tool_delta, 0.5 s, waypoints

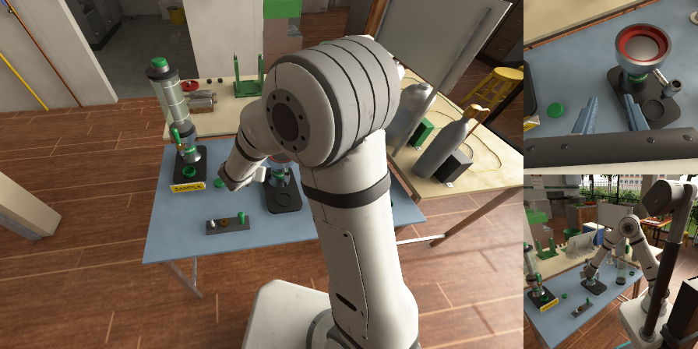R -28 574 510, 17 70 69, 97 -1 -24, 36. Base. Camera 1544, 0 76 65, 100 0 0

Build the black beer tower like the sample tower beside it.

R338380465524495475500 B500500500
